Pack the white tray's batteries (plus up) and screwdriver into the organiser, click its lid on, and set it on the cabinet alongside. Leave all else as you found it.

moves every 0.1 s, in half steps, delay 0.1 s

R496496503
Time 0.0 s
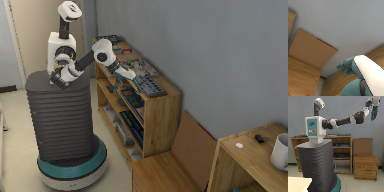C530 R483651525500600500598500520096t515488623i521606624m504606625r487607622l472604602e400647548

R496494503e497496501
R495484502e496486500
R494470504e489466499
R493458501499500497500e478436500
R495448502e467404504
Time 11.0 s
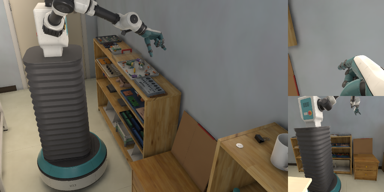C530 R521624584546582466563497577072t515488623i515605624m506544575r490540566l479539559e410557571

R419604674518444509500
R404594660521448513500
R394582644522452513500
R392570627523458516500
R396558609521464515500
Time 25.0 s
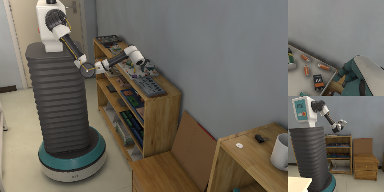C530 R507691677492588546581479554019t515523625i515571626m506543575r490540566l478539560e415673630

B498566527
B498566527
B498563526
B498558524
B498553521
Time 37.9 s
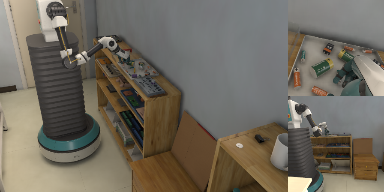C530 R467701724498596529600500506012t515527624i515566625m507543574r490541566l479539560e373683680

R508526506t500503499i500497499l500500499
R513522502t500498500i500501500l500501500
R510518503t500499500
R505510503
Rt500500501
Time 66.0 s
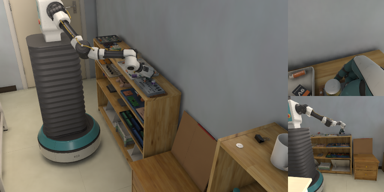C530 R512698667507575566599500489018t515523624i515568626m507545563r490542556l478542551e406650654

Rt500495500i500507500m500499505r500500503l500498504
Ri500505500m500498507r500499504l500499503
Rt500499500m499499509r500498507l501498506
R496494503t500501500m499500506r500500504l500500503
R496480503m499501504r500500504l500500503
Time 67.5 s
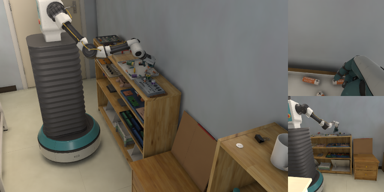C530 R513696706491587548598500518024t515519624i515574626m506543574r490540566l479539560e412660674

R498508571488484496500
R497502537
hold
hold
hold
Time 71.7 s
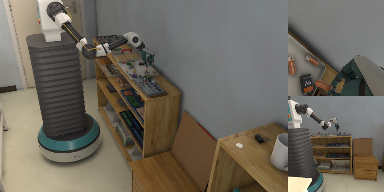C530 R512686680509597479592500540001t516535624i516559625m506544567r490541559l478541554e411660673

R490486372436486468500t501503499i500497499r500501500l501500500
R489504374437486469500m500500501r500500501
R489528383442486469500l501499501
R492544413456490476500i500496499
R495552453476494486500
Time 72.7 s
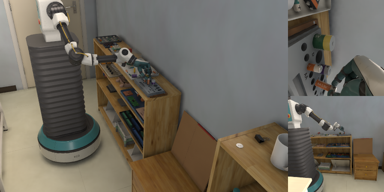C530 R511693645541563434585500553001t516534624i516558625m506544567r490541560l479540554e392662655

hold
hold
R499496502
hold
R500496500
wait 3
R498496504504500511500
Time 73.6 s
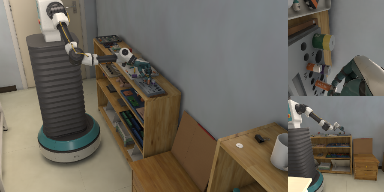C530 R511693645541563434585500553001t516534624i516558625m506544567r490541560l479540554e393662655

R498496508508498520500
R498498508509498518500
R497502505504498509500
R496504503
R497502501
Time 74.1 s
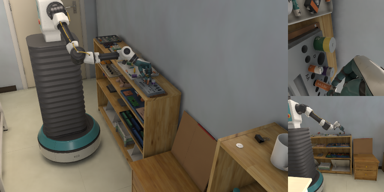C530 R511694646535570437584506554001t516534624i516558625m506544567r490541560l479540554e396660655

R500502500
R502500496498500499500
R499500502491500496500
R495502506487500491500
R492504512488500492500
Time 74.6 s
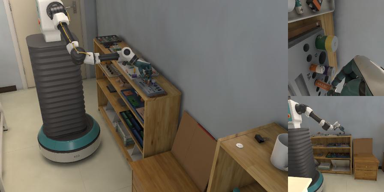C530 R512695645536568436584506553001t516534624i516558625m506544567r490541560l479540554e396661657

R493502510496500498500
R493504510505500503500
R494506508509500504500
R495512506509500504500
R496516503506500505500t499502500r500500501l500500501
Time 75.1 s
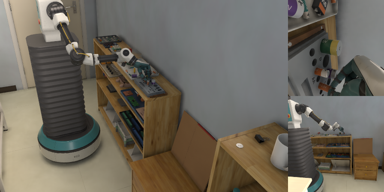C530 R510697647536567435584506553000t516537623i516555625m506544567r490541560l479540554e394663658

R497512501504500504500i500499500
Rt499501501i500500501m500500507r500499506l500499505
Rt500499500
Rt500501499i500499499m500500503r500499502l501500502
Rt500501499m500500498r500500498l501501498
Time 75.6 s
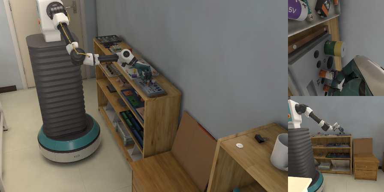C530 R510699647535570437584506554000t516537624i516555625m506543573r490540565l478539559e394663658

Rt500501500i500499500m500500498r500500498l500500499
R499496502t500500501i500501501m500500501r500500501
Rt500498501i500503501l500499501
Rt500495500i500505500m500500501l500500501
Rt500490500i499511500m500500501
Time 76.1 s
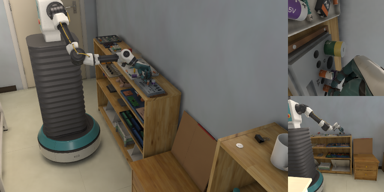C530 R510699647535570437584506554000t516537624i516556625m507544573r490540565l478539558e394663658

Rr500500501l500500501
hold
Rt499498500i499502500
Rm500500501
hold
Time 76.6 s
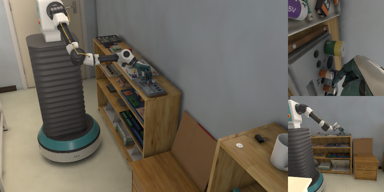C530 R510700647535570437584506554012t515528624i515566625m507544574r490540566l478539559e395663658

hold
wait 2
Rt501505499i501495499m500500499r500500499
R497494501t500499500i500501500m499500500r500500501
R497478501t500504499i500496499m500500499r500500499l501500500
R497462505502502501500t500505499i500495499m500500497r500500497l501501498
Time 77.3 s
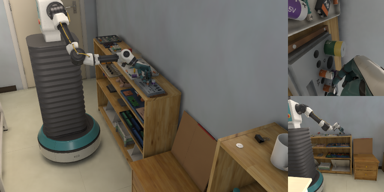C530 R510699647535570437584506554010t515529624i515564625m506543574r490540566l478539559e394663658

R492448525509508504500i501494499r500500497
R481448551518514509500m500500497r500500497l501500497
R469460585530524513500t500495501i499505501m500500502r500500502l500500502
R461482610539532515500t500494502r500500502l500500502
R454500622546536516500l500500502
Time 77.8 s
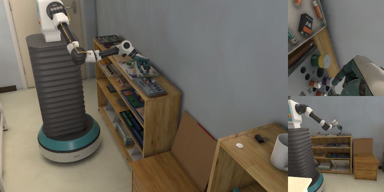C530 R506690659523580445589505544005t515532623i516561624m507543572r490540564l479539558e396662658

R454510622548536515500m500500502r500500502l500500501
R452516622549534513500
R454520618549534509500
R455522612547532505500
R454524605545530505500
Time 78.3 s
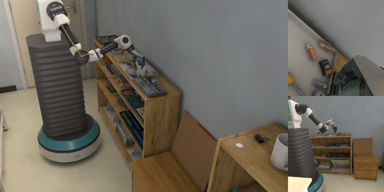C530 R494695689503597477598501518011t515528625i515565625m507543575r490540566l479539559e397671672

R463520582535524502500
R473514558526518502500
R487506531513510500500
R494500513
hold
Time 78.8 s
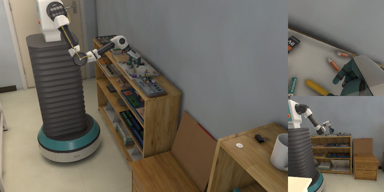C530 R488699705500600500600500502011t515528625i515565625m507543575r490540566l479539559e392678681

hold
R496514516
R492532530500500500500
R492546530
R496544516
R497528505
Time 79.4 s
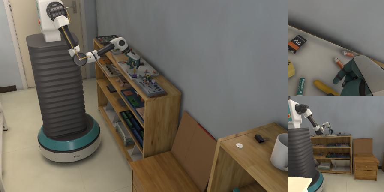C530 R487704709500600500600500502011t515528625i515565625m507543575r490540566l479539559e389680687

hold
hold
hold
hold
Rt499506500i500496501
hold
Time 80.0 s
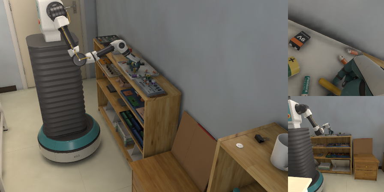C530 R487708709500600500600500502011t515528625i515565625m507543575r490540566l479539559e388681688

Rt500506500i501495500
Rt500506499i501492499
Rt500505500i501492500
Rt500502499i500497499
R497502501t501506498i501494497m500500498r500500499l500500499
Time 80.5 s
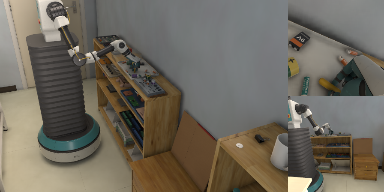C530 R487708709500600500600500502002t515534625i515560627m507543575r490540566l479539559e388681688

Rt501508497i501492496m500500497r500500497l501500497
R497500501t501509497i501491497
R497498501t501508498m500500497r500500497
R497490501m500500497r500500497l500500498
R497474501m500500497l500500498
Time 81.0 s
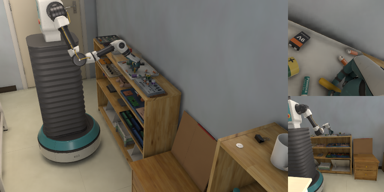C530 R487708709500600500600500502001t515535624i516560626m507544572r490540563l479539557e388681688

R503456486500498500500m500500497r500500497l500500498
R510444458500492500500i501492498m500500497r500500497l500501498
R517444426500486500500
R522452399500482500500m500500497r500501498l500501498
R524464385500480500500
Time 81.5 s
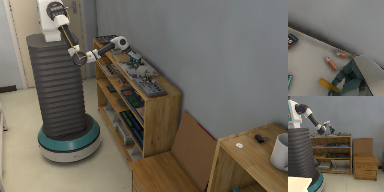C530 R489698700500600500600500508001t515535625i516559626m507544567r490540559l479540553e392676677

R524472380500478500500
R527476379500476500500m500501499r499502499
R527480379500476500500
R528484382501478498500
R527490384503478499500
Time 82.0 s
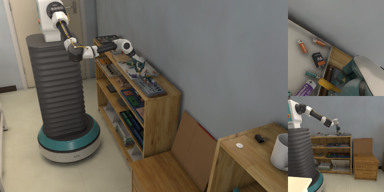C530 R496693670499600500596501527002t515535625i516559626m507545565r490542557l478541552e395651646

R524496394503480499500
R521502405500482500500
R514510431500486500500
R508520462
R501522485500496500500
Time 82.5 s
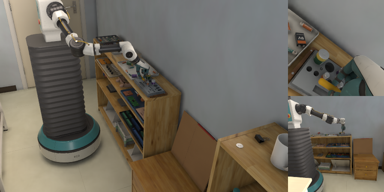C530 R502694647499600501591500540002t515535625i516559626m507545565r490542557l478541552e400641643

hold
R497500501498500499500
hold
R496496503
hold
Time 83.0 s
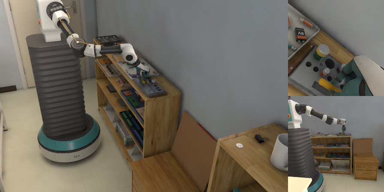C530 R502697646500600500591500541002t515535625i516559626m507545565r490542557l478541552e401643645

hold
R496508500498502499500
R494518499
R494524499498502499500
R497518501
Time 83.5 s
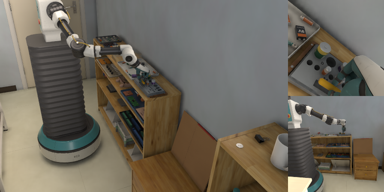C530 R501699646500600500591500541002t515535625i516559626m507545565r490542557l478541552e401644645

R499510502
R498504504
hold
hold
hold
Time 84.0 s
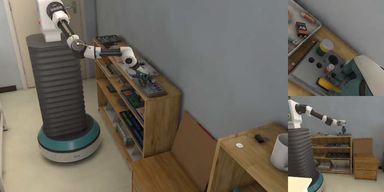C530 R501702646500600499592500540002t515535625i516559626m507545565r490542557l478541552e401646647

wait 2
Rt501504499i501496499
Rt501500500i500499500
Rt500498500i500502500
Rt499496500i499504500
Rt499490499i499510499m500500502r500500502l500500502
Rt500479499i500521499m500498504
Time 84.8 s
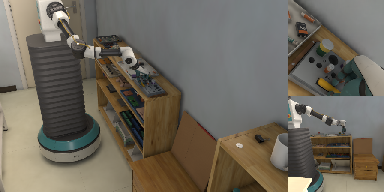C530 R501702646500600499592500540005t515533625i516561626m507545565r490542557l478541552e401646647

Rt500480500i500520500m500499503r500498506l501499505
Ri500514500m499499507l501499504
Rr500499504l500500503
Rr500500502l500500502
Rm500500502r500500502
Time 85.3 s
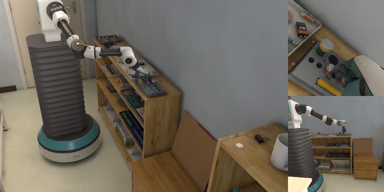C530 R501702646500600499592500540038t514510625i515583626m506543573r490540564l478540557e401646647

hold
R497488501r500500502l500500501
R497470501
R500456509502506501500l501499501
R504448520504514502500
R510454538506526501500
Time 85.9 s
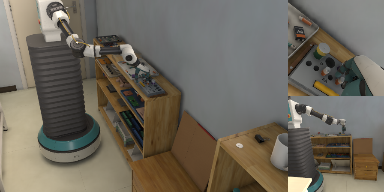C530 R502698646500600500592500539038t515510625i515583626m506543574r490540566l478540559e400644645

R519462556508538502500
R524476572510550503500
R530484582511558501500
R534492589513564500500
R534496593514566498500
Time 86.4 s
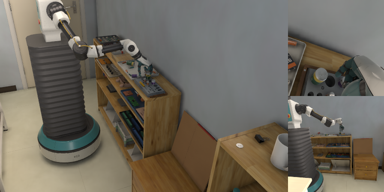C530 R507691661500600508600500502038t515510625i515583626m506543574r490540566l479539560e402650651

R533500595513566497500
R531504594513568497500
R532508597512568495500
R531512594511568492500
R529516593509566491500
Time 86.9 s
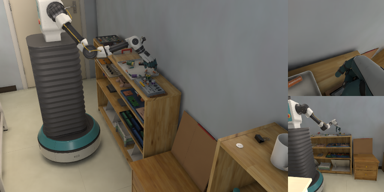C530 R516692684510598517586500448038t515510625i515584626m506543574r490540566l479539560e411664680

R527520589509564491500
R522520576506554492500
R514522556504538493500
R507516530503522495500
R500508513
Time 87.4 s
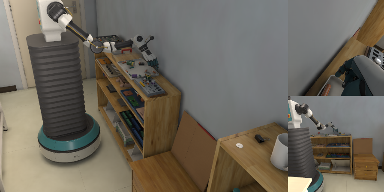C530 R523698702523596516556500417038t515510625i515584626m506543574r490540566l479539560e417663707

R499498502
hold
hold
R498516499498500499500
R497536496498502499500
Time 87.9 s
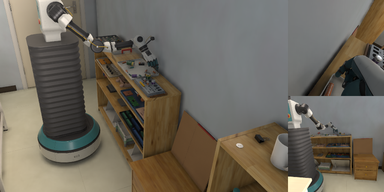C530 R524699703525596516554500416038t515510625i515584626m506543574r490540566l479539560e418662709

R496550498
R498542499
R497524501
hold
hold
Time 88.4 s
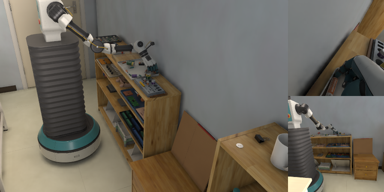C530 R524708702525596515553500415038t515510625i515584626m506543574r490540566l479539560e417662710

Rt500504500i500495500
R497498501
Ri500495500
Rt500504500i500495500
Ri500495500
Rt500504500i500495500
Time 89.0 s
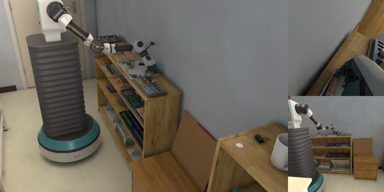C530 R524708703525596516553500415033t515512625i515578626m506543574r490540566l479539560e417662710

Rt500499500i500499500
Rt500504499i500496499r500500499l500500499
Rt500508499i501492499m500500497r500500497l500500497
R497496501i501493499
R497492501t500508499i501492499m500500497r500500497
R496480503t500508499m500500497r500500497l501501497
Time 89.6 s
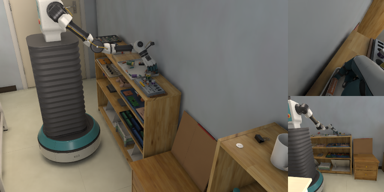C530 R524708702525596515553500415030t515514624i515575625m506543572r490540564l479539557e417662710

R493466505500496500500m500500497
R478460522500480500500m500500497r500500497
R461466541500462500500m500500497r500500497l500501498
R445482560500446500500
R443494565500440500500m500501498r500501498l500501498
